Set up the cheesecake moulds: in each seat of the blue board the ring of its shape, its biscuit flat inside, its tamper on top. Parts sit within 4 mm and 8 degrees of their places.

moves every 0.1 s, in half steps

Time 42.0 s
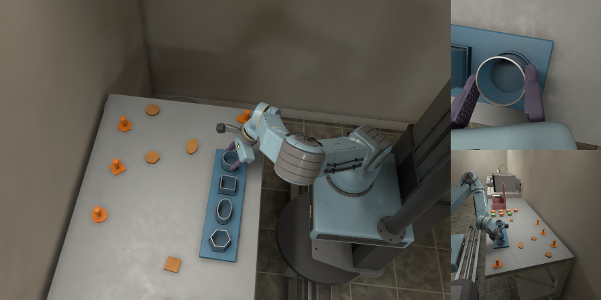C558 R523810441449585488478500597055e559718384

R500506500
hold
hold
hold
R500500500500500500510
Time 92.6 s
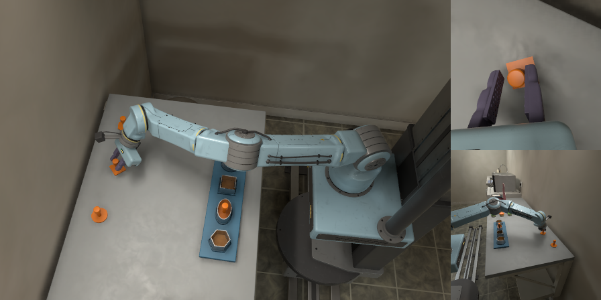C558 R431811430448579469449500586022e530755412

hold
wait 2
R500498500
R503486500500500500490
R511472498500502500500e507482483
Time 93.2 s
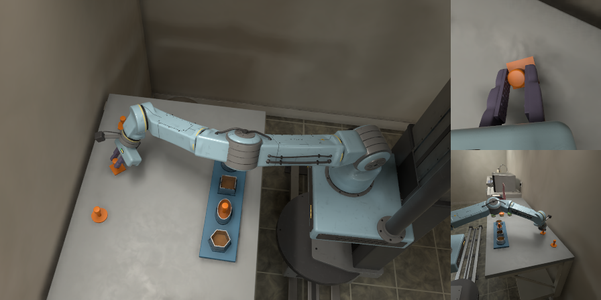C558 R431809430448579469449500586019e530754412

R537460494500508500500
R562458489500514500500
R582460487500520500500
R592470486502522499500e558430417
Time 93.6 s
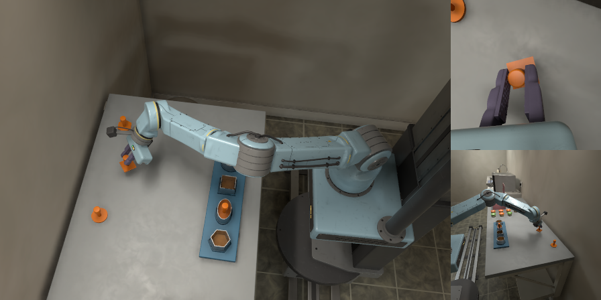C558 R443801428444579474457500590018e537741399

R597476484502522499500e562440419
R600480484500524500500e566446424
R599484485500524500500e567452431
R602484483500524497500e571454435
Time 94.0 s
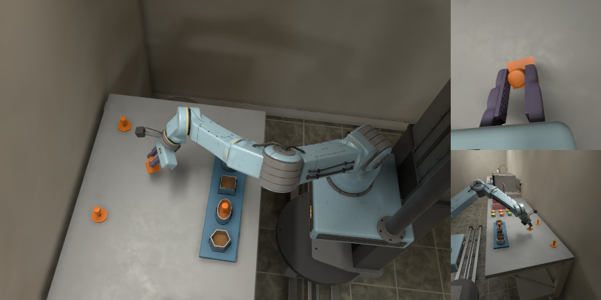C558 R464797425441579484473500596018e552728383

R602486483500524497500e574460438
R600490484500524500500e573468441
R600490484500524500500e578472443
R602492483500524500500
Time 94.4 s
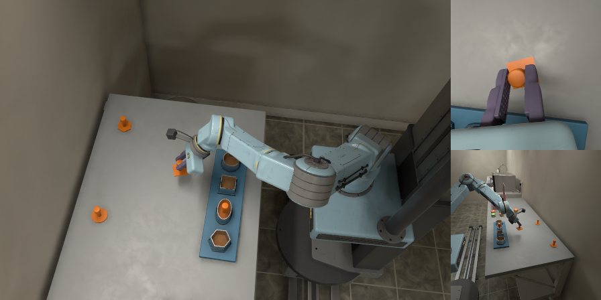C558 R484794422439579493488500599018e568721370

R602494483500524500500
R600496484502524499500
R600498484500524500500
R596500482500524500500
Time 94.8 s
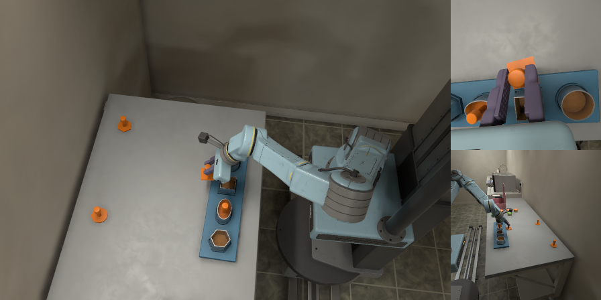C558 R508793418439579505508500600018e586717360

R583504486500520500500e574508457
R565508489500516500500e556514464
R540514494502510499500
R519516497
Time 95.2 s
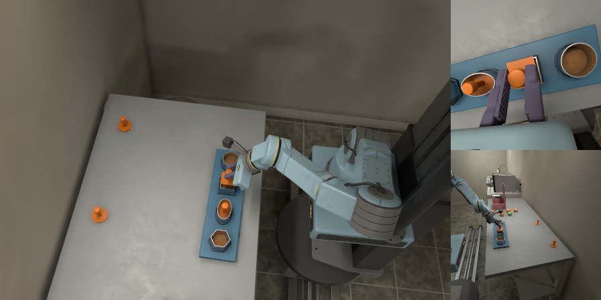C558 R523795416440579512520500598018e599718352

R504514499
hold
R500500500
hold
hold
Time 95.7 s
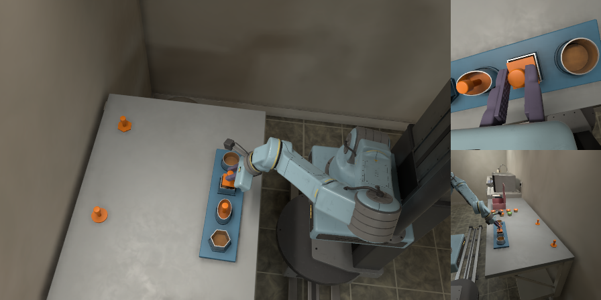C558 R524796416441580512520500598018e598720351

R497504500
R497508500500502500500
R497510500
R500510500
